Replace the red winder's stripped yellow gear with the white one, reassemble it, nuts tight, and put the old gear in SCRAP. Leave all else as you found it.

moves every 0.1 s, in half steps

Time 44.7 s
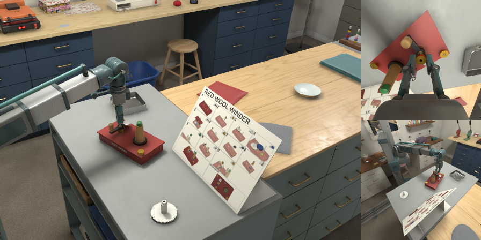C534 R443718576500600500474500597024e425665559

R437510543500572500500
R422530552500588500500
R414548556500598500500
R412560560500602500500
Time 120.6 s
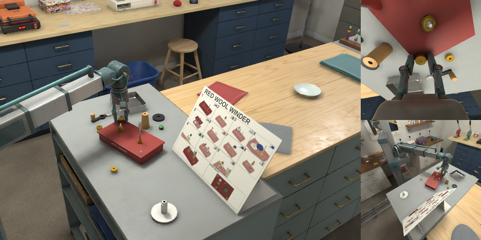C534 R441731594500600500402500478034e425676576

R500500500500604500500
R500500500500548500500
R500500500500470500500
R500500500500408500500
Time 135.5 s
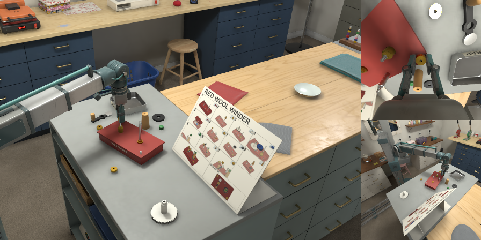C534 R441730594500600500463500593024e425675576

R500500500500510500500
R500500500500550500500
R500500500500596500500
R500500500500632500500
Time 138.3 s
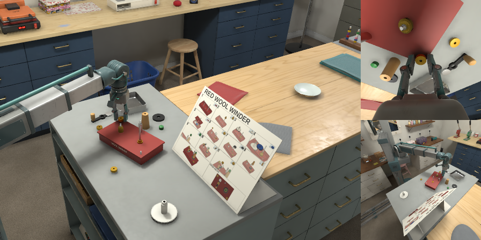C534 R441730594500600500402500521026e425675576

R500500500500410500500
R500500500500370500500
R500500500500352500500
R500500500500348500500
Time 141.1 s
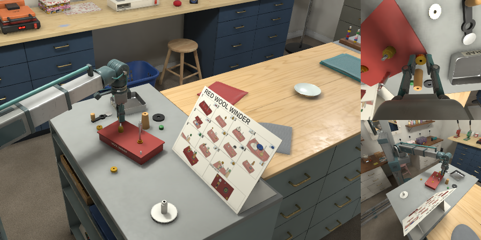C534 R441729594500600500463500593024e425674576

hold
R500492500
R500486500
R500476500
R503470502500502500500
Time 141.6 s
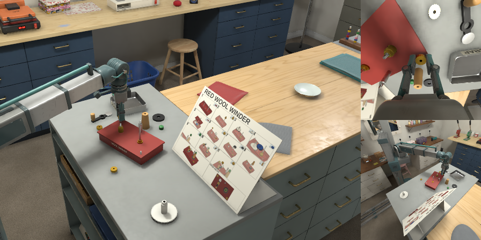C534 R441727594500600500463500593024e425673576

R514474518500516500500
R526486536500530500500
R538508557500546500500
R543530566500552500500
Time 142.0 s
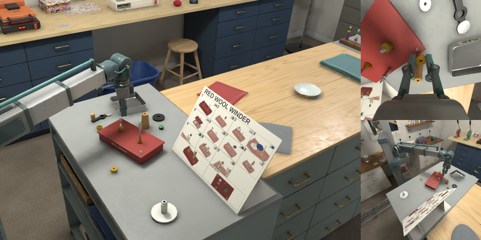C534 R445725599500600500476500597024e429670581

R543552563500550500500
R536566553500542500500
R526566536501530498500
R515562521501518498500
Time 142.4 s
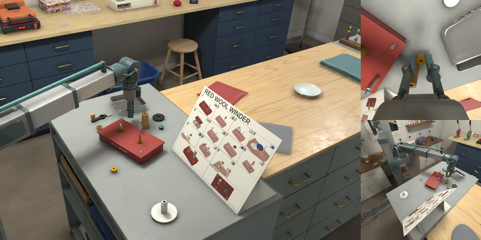C534 R451734609500600500502500600024e435678590

R507548508
R502538501
R500526500
R500516500500500500511
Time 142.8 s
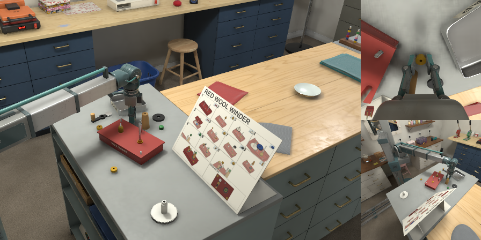C534 R452742610500600500506500600024e436685591

hold
hold
hold
hold
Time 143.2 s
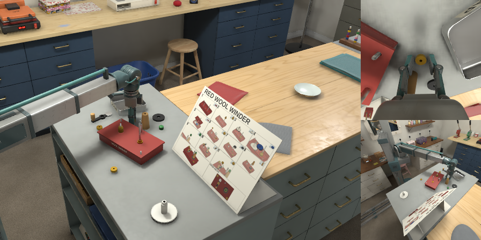C534 R452742610500600500506500600035e436686591

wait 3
R500492500
R500484500
R500472500
R500460500500504500492
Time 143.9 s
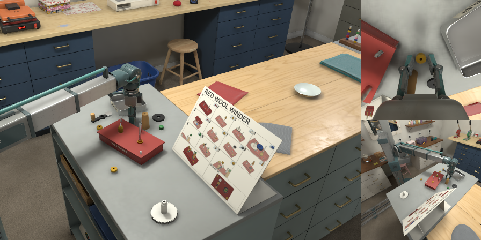C534 R452740610500600500506500600035e436684591

R502442494500520500500
R505428486500542500500
R508426476500574500500
R511432468500598500500
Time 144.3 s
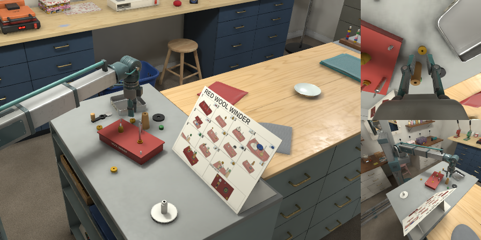C534 R453730608500600500526500597027e436674589

R514446463500614500500
R515456462500620500500
R515464462499622502500
R514468461499622502500
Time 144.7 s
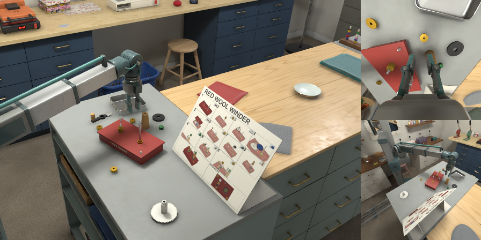C534 R455721602500600500581500559027e438667583

R513472462500622500500
R513476462500622500500
R515480462500622500500
R515480462500622500500
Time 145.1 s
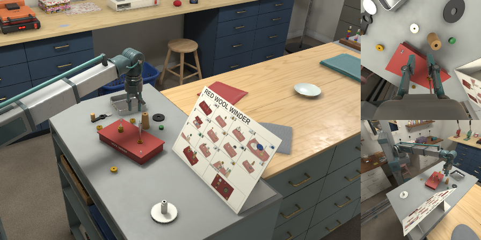C534 R457717595500600500600500492027e440663577

R515482462500622500500
R513484462500624500500
R514486461500624500500
R514488461499622502500
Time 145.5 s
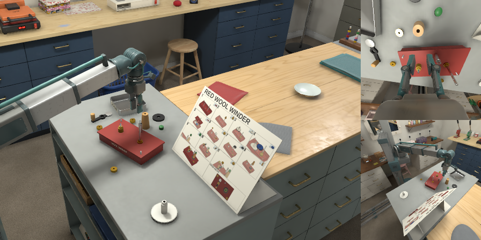C534 R460714589500600500570500429027e442661572

R514490461499622502500
R514492461500622500500
R515494462500622500500
R515496462500622500500
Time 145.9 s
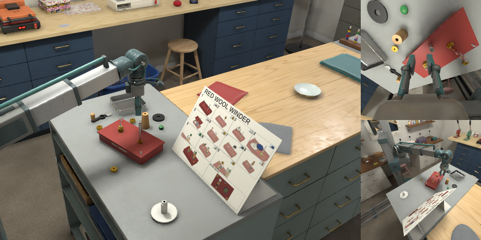C534 R462712582500600500507500400027e444660566

R514500463500618500500
R512504467500610500500
R509508474498582499500
R505510484500554500500
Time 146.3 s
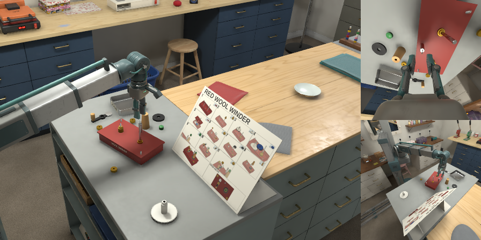C534 R464713576500600500446500416027e445660560

R503510492500526500500
hold
hold
R500500500
hold
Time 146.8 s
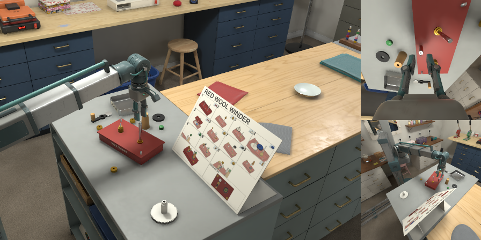C534 R465714575500600500437500422027e446661560

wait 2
R500508500
R500520500
R500540500
R500558500
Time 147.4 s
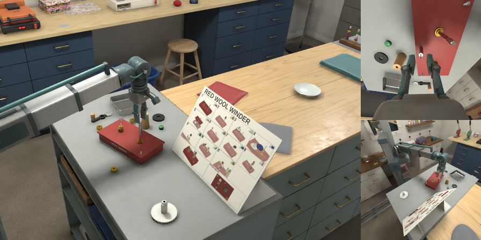C534 R465718575500600500437500422027e446663560

R500566500500502500500
R500568500
R500554500
R500540500
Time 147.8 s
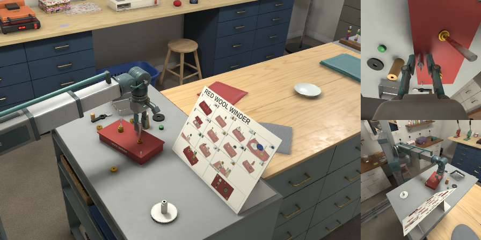C534 R465729575500600500437500423027e445673559

R500524500
R500514500
hold
hold
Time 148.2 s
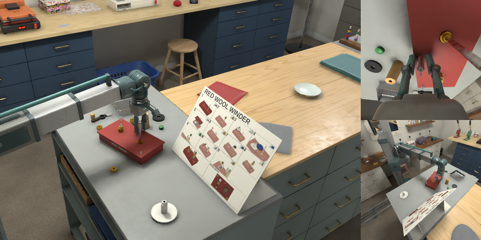C534 R465731575500600500437500423027e445676559

hold
R500500500500500500473
hold
hold
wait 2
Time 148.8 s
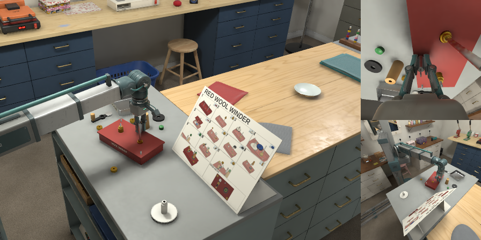C534 R465731575500600500437500423014e445676559

hold
hold
hold
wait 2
R500494500
